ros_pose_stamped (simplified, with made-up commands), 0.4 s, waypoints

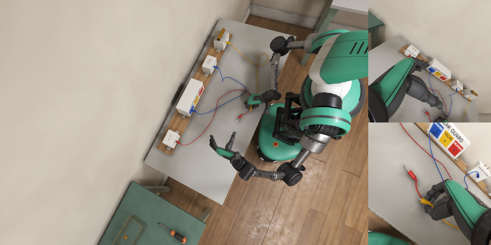R 361 49 13, 0 6 -100, 100 -2 0, 8, tips 15 37 122, 23 61 124, 6 60 123, -10 41 59, -21 40 54. L 477 361 360, 21 -91 -36, -92 -31 25, 96, tips 15 12 123, 21 -106 124, 4 -106 125, -13 -107 122, -28 -104 102. Base. Camera 399 592 1402, 26 -23 -94, -94 -26 -20
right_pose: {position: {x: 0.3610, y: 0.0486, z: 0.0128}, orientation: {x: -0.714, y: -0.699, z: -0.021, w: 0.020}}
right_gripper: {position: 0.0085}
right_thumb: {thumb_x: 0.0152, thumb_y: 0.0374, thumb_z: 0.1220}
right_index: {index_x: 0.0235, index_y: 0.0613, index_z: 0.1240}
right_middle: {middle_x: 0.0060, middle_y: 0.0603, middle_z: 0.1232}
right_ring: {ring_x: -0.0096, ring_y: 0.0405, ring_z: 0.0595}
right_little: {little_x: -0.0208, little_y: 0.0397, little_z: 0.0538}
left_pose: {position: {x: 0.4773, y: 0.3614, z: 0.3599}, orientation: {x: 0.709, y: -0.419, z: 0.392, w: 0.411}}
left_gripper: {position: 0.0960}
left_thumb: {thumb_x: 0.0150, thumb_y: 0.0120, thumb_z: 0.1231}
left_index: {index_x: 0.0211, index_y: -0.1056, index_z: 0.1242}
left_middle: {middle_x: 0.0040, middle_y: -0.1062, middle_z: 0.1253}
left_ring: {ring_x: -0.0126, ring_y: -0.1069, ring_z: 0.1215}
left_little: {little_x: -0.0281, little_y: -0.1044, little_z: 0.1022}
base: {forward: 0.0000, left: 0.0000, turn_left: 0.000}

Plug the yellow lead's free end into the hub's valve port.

right_pose: {position: {x: 0.3596, y: 0.0483, z: 0.0085}, orientation: {x: -0.714, y: -0.700, z: -0.017, w: 0.022}}
right_gripper: {position: 0.0000}
right_thumb: {thumb_x: 0.0162, thumb_y: 0.0464, thumb_z: 0.1189}
right_index: {index_x: 0.0225, index_y: 0.0559, index_z: 0.1230}
right_middle: {middle_x: 0.0059, middle_y: 0.0567, middle_z: 0.1222}
right_ring: {ring_x: -0.0100, ring_y: 0.0419, ring_z: 0.0568}
right_little: {little_x: -0.0206, little_y: 0.0397, little_z: 0.0523}
left_pose: {position: {x: 0.4780, y: 0.3618, z: 0.3596}, orientation: {x: 0.709, y: -0.419, z: 0.392, w: 0.411}}
